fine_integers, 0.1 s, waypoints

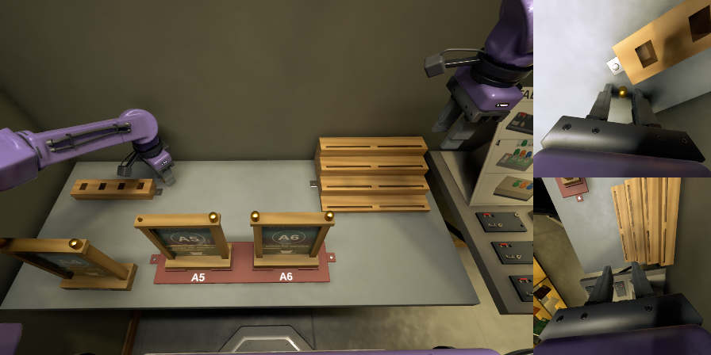R 468 -346 303, 0 0 -100, 100 -1 0, 34. L 585 297 15, 0 0 -100, 65 76 0, 37. Head -1 54. Camera 123 -1 655, 58 -1 -81, -2 -100 0
46804,-34595,30254,22281,22120,-38,3367,58477,29653,1545,-10794,-29469,-56,3681,-164,9508

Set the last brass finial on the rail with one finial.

46898,-34497,30159,22256,22149,75,3367,58497,29601,1519,-10859,-29426,-26,0,-133,9509
